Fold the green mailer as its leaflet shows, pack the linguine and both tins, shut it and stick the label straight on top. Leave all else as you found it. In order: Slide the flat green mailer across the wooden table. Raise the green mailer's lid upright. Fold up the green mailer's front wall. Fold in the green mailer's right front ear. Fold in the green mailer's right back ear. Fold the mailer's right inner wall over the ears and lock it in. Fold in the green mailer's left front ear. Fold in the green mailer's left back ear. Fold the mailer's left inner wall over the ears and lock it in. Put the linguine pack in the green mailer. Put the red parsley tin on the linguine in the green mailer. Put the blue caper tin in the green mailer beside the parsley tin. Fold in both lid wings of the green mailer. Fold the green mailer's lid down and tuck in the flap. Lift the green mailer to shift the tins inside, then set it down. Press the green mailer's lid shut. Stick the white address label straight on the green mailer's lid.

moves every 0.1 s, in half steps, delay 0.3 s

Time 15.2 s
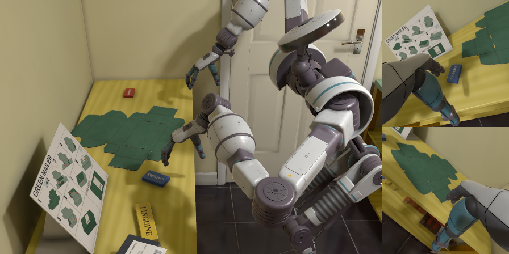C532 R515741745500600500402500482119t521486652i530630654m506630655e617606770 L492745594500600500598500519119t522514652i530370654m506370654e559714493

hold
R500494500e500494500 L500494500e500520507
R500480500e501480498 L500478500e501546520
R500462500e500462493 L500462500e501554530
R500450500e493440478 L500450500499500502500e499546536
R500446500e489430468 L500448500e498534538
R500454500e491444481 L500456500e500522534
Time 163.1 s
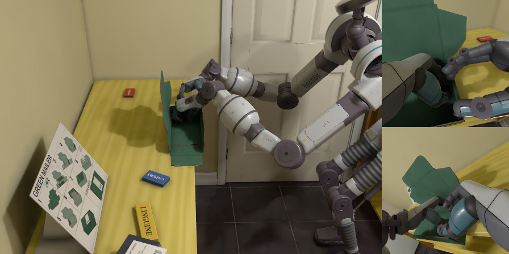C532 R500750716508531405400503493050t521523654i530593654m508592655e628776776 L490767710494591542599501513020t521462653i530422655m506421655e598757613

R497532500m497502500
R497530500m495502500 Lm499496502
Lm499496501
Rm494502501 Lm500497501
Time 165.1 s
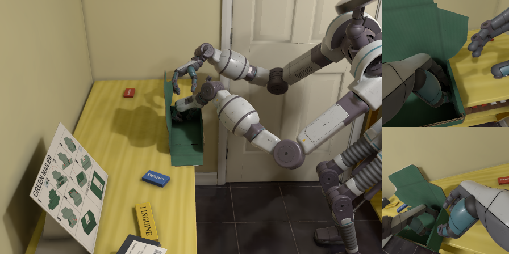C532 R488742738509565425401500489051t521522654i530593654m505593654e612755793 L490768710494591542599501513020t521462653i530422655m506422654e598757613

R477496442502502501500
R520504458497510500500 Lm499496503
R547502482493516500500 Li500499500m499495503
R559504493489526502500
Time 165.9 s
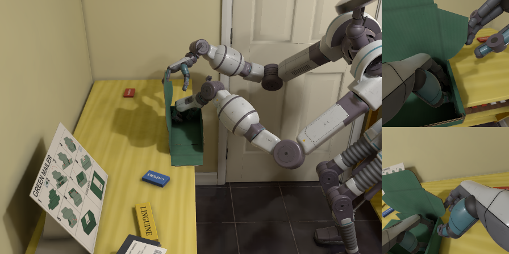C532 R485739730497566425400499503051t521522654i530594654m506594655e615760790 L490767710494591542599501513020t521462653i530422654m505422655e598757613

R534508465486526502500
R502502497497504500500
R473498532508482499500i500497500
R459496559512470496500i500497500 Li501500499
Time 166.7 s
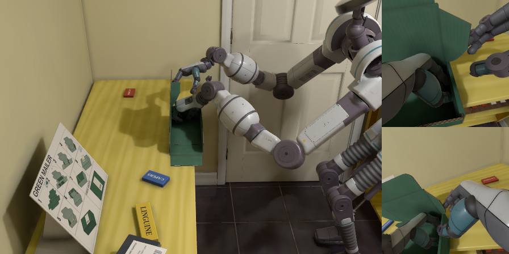C532 R489740733490562422401500513050t521522654i530592655m506594655e620762793 L490768710494591542599501514020t521462653i530422655m506422654e598757613

R490500518 Li500501500
hold
Lm500494503
R502502497503498500500t500503500i500498500m500497500 L501508498t500503500i500498500m500491503
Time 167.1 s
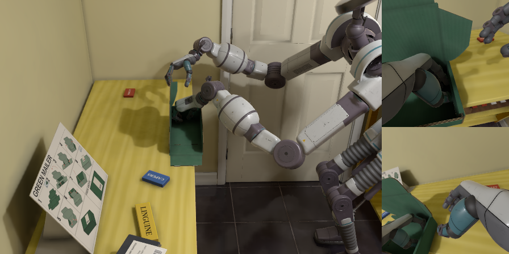C532 R484739743499566425400500501051t521522654i530593655m506594655e613754797 L490768710494591542599501514020t521462653i530421654m506422654e598757613

R518502488514492500500t500506500i500494500m500494500 L505498489t500506500i500494500m500487502
R533498481528486502500t500510500i500491500m500491500 L509484480t500508500i500491500m500484502
R541496477534484504500t500511500i500489500m500490500 L511466466500500500500m500487501
R543496474534484504500t500501500i500499500m500499500 L512450459498500503500i500497500m500499499e497486463
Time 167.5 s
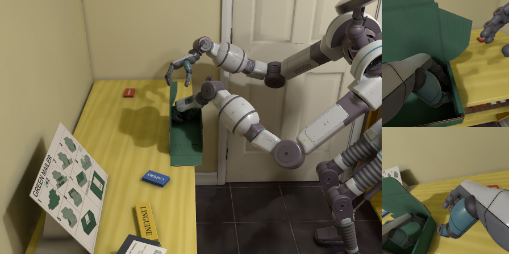C532 R486740742501569428400500499046t521525654i530591655m506591655e614754798 L491767709494591542599500513026t521465653i530419655m506417655e598757612

R542498471534482504500t501508498i500494499m500496499 L511444456495500504500m500506498e493480461
R536498469531478505500t500501500i500498500m500498500 L508444457495500504500i500501500m500508498e491478464
R528498464528476505500t500504500i500495500m500495500 L508444457495500504500m500505499
R522502462527474507500t500502500i500497500m500496500 L509448453495502504500
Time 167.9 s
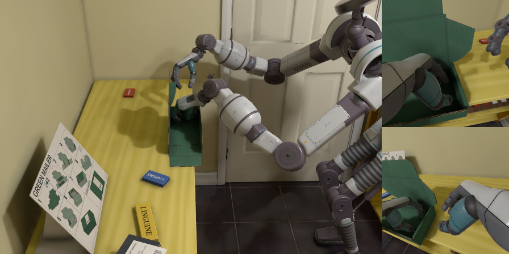C532 R494740739505583445401498489032t521532654i530584655m506584655e613749802 L493760702492591541599502514040t521470653i530413655m506407656e598755605

R515500454524470507500t501507499i500495499m500497499 L512454445496504502500
R510502451520468507500t501517495i499489497m500494498 L516468435497504500500
R502502448517468507500t500499500i500501500m500500501 L518484432498506499500
R498504447514466508500t500503500i500498500m500498500 L520496431497508498500e525492437
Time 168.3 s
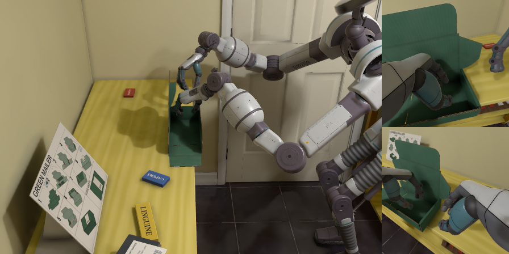C532 R500740732509593465405498470022t522536653i530579655m506579654e609745802 L495748692490592537599506513037t521471653i530414655m506413654e597751597

R495502445511466508500t499492503i500506502m500502501 L521502429497510498500e527492434
R495504445511466508500 L522504427498510499500e533494435
R496506446513466509500 L523506428500510497500e535496439
R496504446513466509500t500498500 L521502429500508497500e534492441
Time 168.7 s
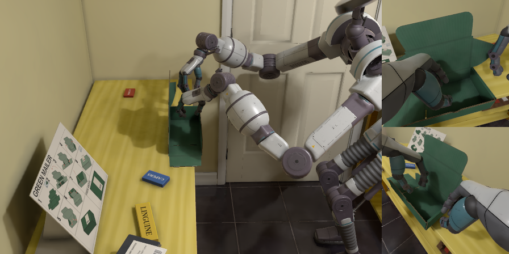C532 R500741721510597479415498448014t522542652i530575654m506577654e602742797 L499745678491593536599506508037t521471653i530414655m506414654e602750584

R495514448513466509500 L521504429500508497500
R492524448512466511500 L522504430500510497500
R491548454512468511500 L522508430500510497500
R486570461512470511500 L521512432498508499500
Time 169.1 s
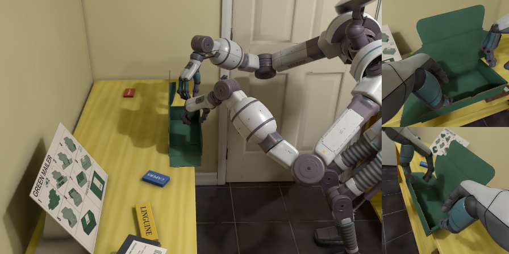C532 R499743709507599492433499425019t521538653i530578655m506578654e595739790 L504746661495593535600505501037t521471653i530414655m506414654e610749571

R482588473509476511500 L516530443498506499500
R481592482508480510500 L513546458500506497500
R485580490506486509500 L507558476
R490560493504490508500 L502554490
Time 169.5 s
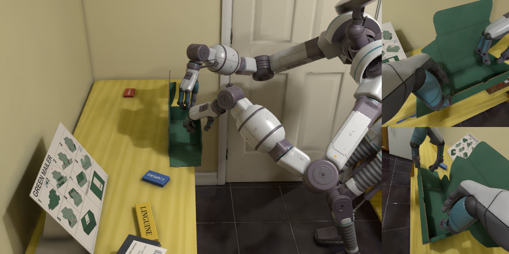C532 R497754701501600501450501413020t521538653i530578655m506578654e593741783 L509748648498594535600504495037t521471653i530414655m506414654e619747561

R495536497 L500534497
R498520499
R500518500
R502522501 L499506502
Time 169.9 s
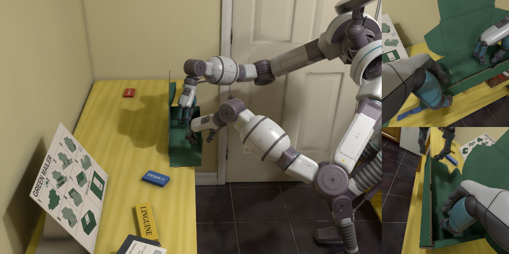C532 R493769699494600505459502409019t521538653i530577654m506578654e594744781 L510759643500594535600503493037t521471653i530414655m506414654e624750559

Ri501503501 L495528507
R500522503 L489546509
Ri501504501 L473534508
L458512504
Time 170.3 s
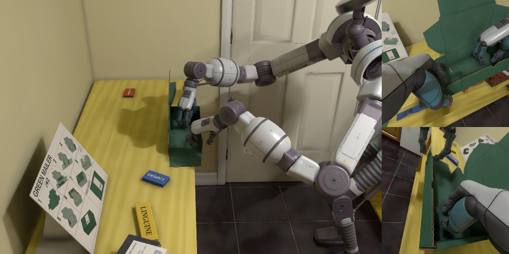C532 R493769699493600504458501409019t521538653i529576654m506578654e595745780 L510760643499594535600503493037t521471653i530414655m506414654e624751559

L452502505
Ri501505501 L453502508
L452502515e467492523
Ri501505502 L457502523t501498500
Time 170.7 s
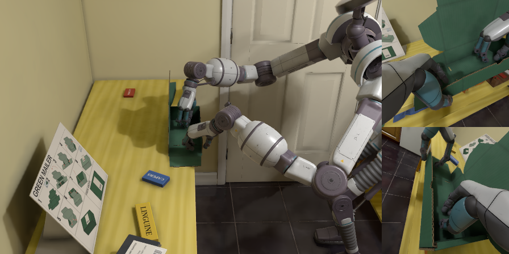C532 R493769699494600504458501409019t522538653i530576654m506578654e595745780 L504765645500594535600503493037t521471653i530414655m506414654e620752564

Rt500499501 L467504533
L478502541
Ri500506502 L489502546
Rt499499500 L497502549t501498500
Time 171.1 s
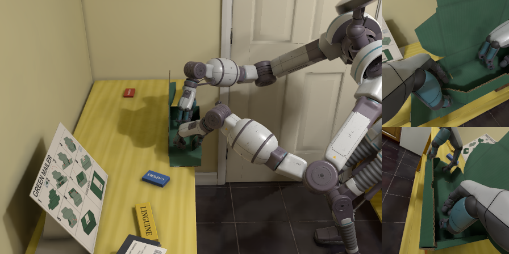C532 R493769699494600504458501409019t522538653i530577654m506578654e595745781 L495765649500594535600503493038t521472653i530414655m506414654e613751570

Rt499498500i500507502 L503504548
L506502533
L501502478500502500500
Ri501508502 L495502423500504500500t502501500
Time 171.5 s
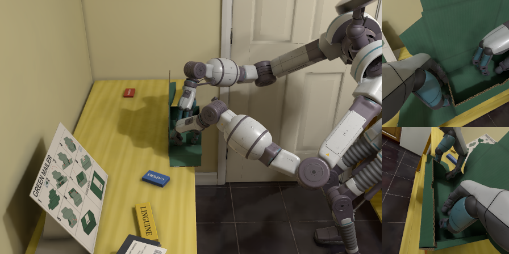C532 R493769699494600504458501409018t521538653i530577654m506578654e595745781 L494765658500594535600503493036t521470653i530414655m506414654e610752576

L493504392497504500500
Ri501508502 L489504397496506499500t500502500e523472443
Ri501509502 L465502414494508501500t499501500
L436504435497510500500
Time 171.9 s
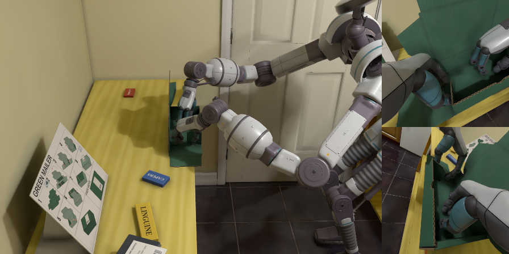C532 R493769699494600503458500409019t521538653i530577654m506578654e595745781 L494765651500594534600503491035t522469653i530414655m506414654e614751569

L413508463501512498500
Ri501509502 L409508490507512497500
Rt499498500i501510502 L439508521517514497500
L478508538525514496500
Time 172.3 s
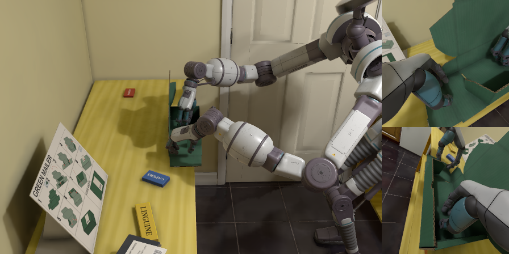C532 R493769699493600504458501409019t521538653i530577654m506578654e595745781 L486765634502595532599503484036t521470653i530414655m506414654e609744567

L519508535525508496500
Rt499500500 L543506526520504497500
L553504522506504499500
Rt500504500i500502501m500499500 L551502528494506501500i501498501
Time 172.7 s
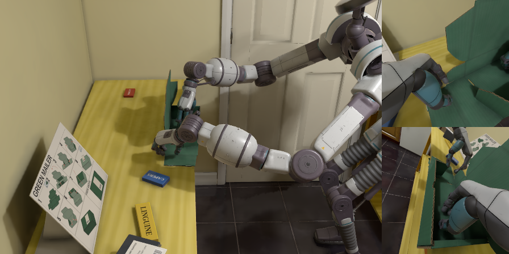C532 R493769699494600504458501409022t522536653i530578654m506578654e595745781 L477766639509589545597503475035t521470653i529415654m506414654e604744574

Rt500507498i500498499m500498499 L547502538487500501500
Rt501508498i500497499 L539502545486494502500i501498500
L529502552486488502500
Rt501505499 L520502555486484502500
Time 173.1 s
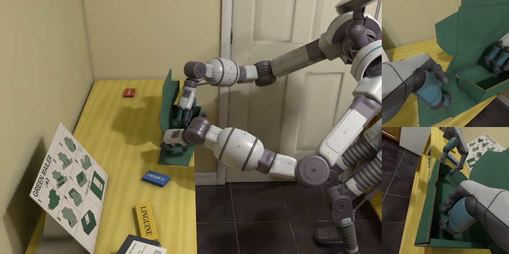C532 R493769699494600504458501409021t521536653i530578654m506577654e595745781 L488766644509589544596503474036t521470653i530414655m506414654e610748571

Rt501506499i500497500m500499500 L515500559490486500500
L511500561493490500500e486506524
Rt500504499 L505500559496492499500i500501500
Rt500501500i500501501 L502500560497494500500
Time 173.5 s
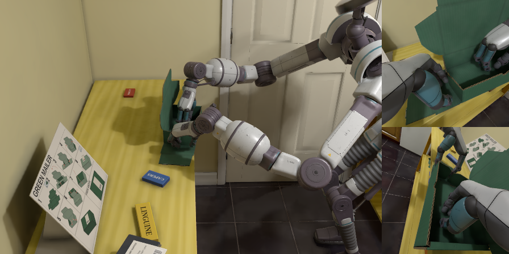C532 R493770699494600504458501409013t522542652i530575653m506576653e595745780 L492766653503593537598504483037t521470653i530413654m506414654e611751573

Rt501499500m500501500 L501500562t506499500i499500500
Rt503499501i500505502 L498500548t508498500
Rt504499501i500506502m500502501 L498500486t509497500
Rt504500501 L496502422t507495500i500501500
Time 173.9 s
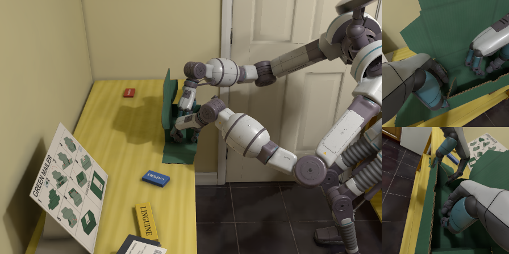C532 R493770700494600505458502409010t518542652i529570652m506575653e595745781 L494765664501594534599503488038t515472653i530414654m506414654e608752579

Rt503499501i500506502 L497502386t502493499i500504499m500502499
L498504391t499491498i500506499m500503499e534482438
Ri500506502 L497502434t499502500i500499500m500500501e520486461
Rt503498501 Lt499505501m500499501
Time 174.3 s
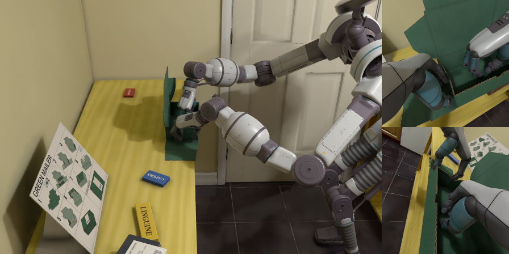C532 R493770700494600505459502409013t518541652i529571652m506577654e595745781 L494765658501594534599504487035t523469653i529414654m506414654e611751572

Lm500498501
hold
Rt503497501
hold
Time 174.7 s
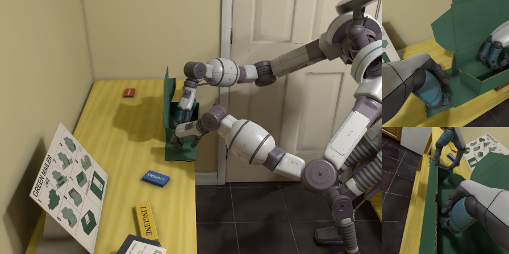C532 R493770699494600505459502409013t518541652i529571653m506577654e594745780 L494765646501594534599504488034t521469653i530415654m506414655e614749567

Ri500506502 L496504499
hold
Rm500501500
hold
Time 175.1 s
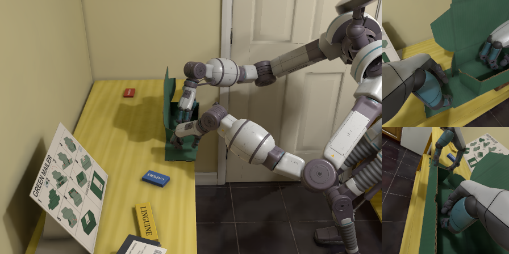C532 R493770699494600505459502409013t518541652i529572653m506577654e594745780 L494765646501594534599504488036t521470653i530414654m506414655e614749567

hold
L481506496507508497500
L463508491512516496500
L452508488515518496500
L453510494515518496500
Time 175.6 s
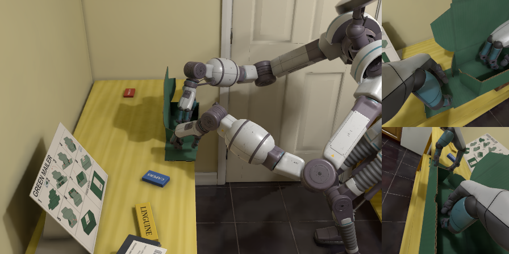C532 R493770699494600505459502409013t518541652i529572653m506578654e595745780 L493765646502593536599503486036t521470653i530414654m506414655e613749568

L456506511514516498500
L463506528511514498500
L484502537503510500500
L507502542493504503500
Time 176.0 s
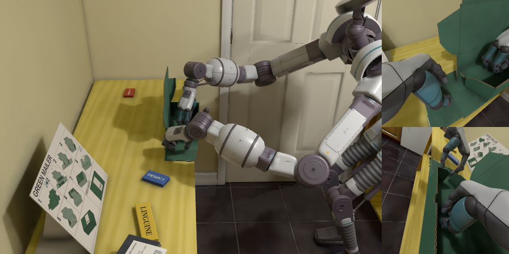C532 R493770699494600505459502409013t518541652i529571653m506578654e595745780 L484766646510589545596503473036t521470653i530414654m506414655e606747573

L523500543489496505500
L528502544487490505500
L524502546488486504500
L519502550489486502500
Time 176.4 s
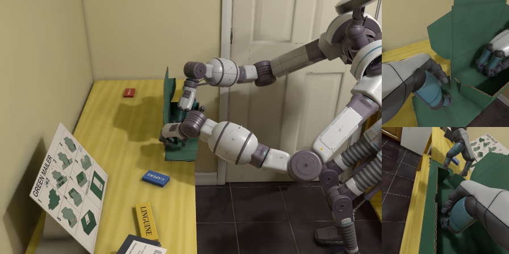C532 R493770699494600505459502409013t518541652i529572653m506578654e594745780 L485766655510590542595503470036t521470653i529414654m506414655e604747577

L512500552492488501500e493504517
L506498551494490501500i501500501
L506498551497492500500
L505500552
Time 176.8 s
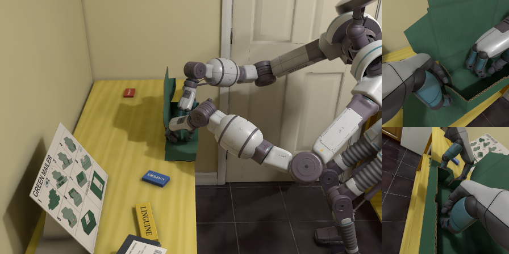C532 R493770699494600505459502409013t518541652i529572653m506578654e594745780 L489766664504593536598503479036t521470653i529414654m506414655e604749579

L502500553498498499500t502500501
L500502542
L496504488
L494504425t502500500
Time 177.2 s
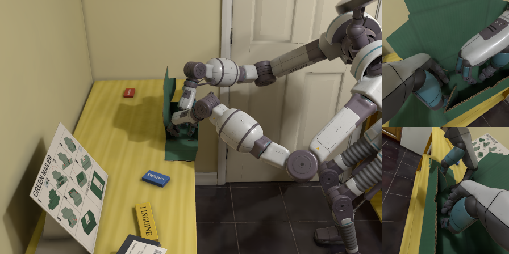C532 R493770699494600505459502409014t518541652i529571653m506578654e594745780 L490765674503594535599503483036t520470653i530414655m505414655e602750585

L492502387
L494502391t500500499e529484435
L494502432
Lt499500500
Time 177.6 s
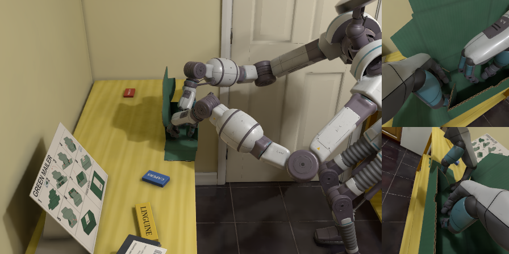C532 R493770699494600505459502409014t518541652i529572653m506578654e595745781 L489765661503594534599503483036t522470654i530414655m506414655e605749579

L496504502500500500500i499500499
hold
hold
hold
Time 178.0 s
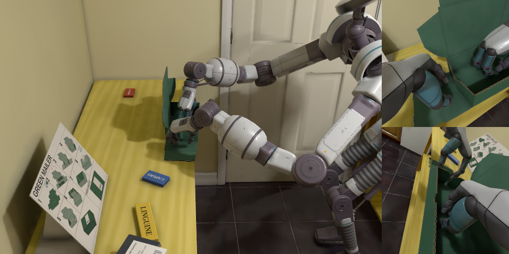C532 R493770699494600505459502409013t518541652i529572653m506578654e595745780 L489765655503594534598503483036t522470653i530414655m506414655e607748574

L497502522497498500500t500502500i500498501m500499500
L497502547496496499500t500505500i500495501m500495500
L497502559496496499500t500509500i500492500m500492500
L495502555494496501500t500509500i500491500m500491500
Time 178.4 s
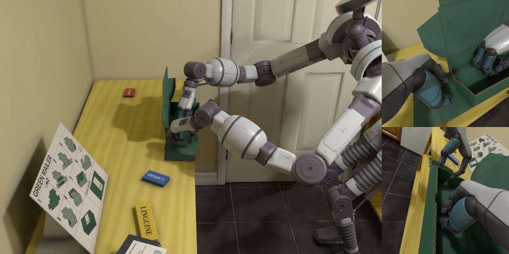C532 R493770699494600505459502409014t518541652i529572653m506578654e595745780 L489765656502594534599504484037t522470653i529413654m506414655e607748574

L498502555i501492500
L501504554t500505500i501494500
L501504554
L501504544
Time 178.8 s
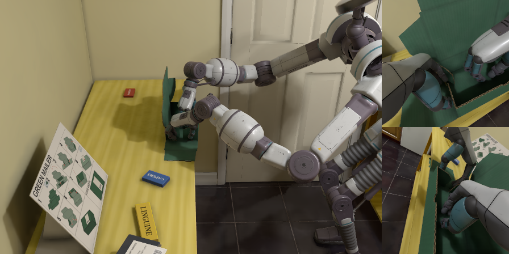C532 R493770699494600505459502409014t518541652i529572653m506578654e594745780 L489765668501595531599503486054t521479653i529405655m506404655e603749582

L497504490t502502500i500500499
L494504425i500502500e519488449
L491504384
L493502388
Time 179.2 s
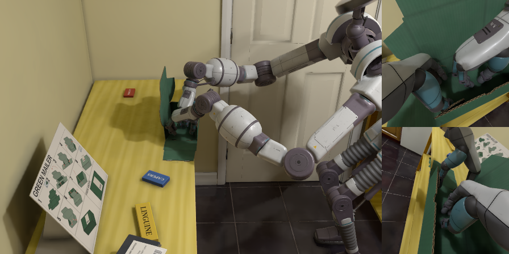C532 R493770699494600505459502409014t519541652i529572653m506578654e594745780 L489765675501595531599504486057t521480653i530402655m506404655e601750586

L494504432t500499500
L496504478
hold
hold
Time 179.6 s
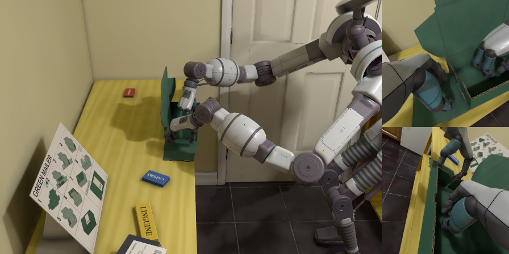C532 R493770699494600505459502409014t518541652i529572653m506578654e595745780 L488765654501595531599504486058t522482653i530403655m506403655e607748574

hold
hold
L505490479511492498500t499502500i500499500m500498500
R501520498 L511478456522484496500t499505500i500495500m500495500
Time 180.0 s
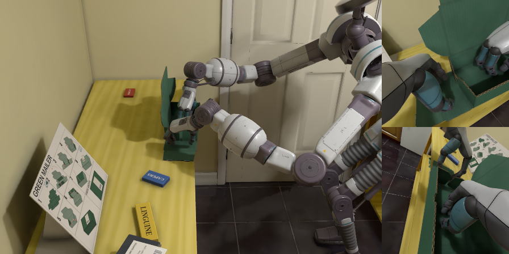C532 R493770699494600505459502409014t519541652i529572653m506578654e595745780 L488765654501595531599504486057t522481653i530403655m506403655e607748574

R503520492501498498500 L516474443527478497500t499508500i500492500m500492500
R506520485501494498500 L518476444528478498500t500511500i500489500m500490500
R507520483500492500500 L520482448528478502500t500512500i500489500m500489500
R507520483500492500500 L523486450524476507500t500512500i500489500m500488500
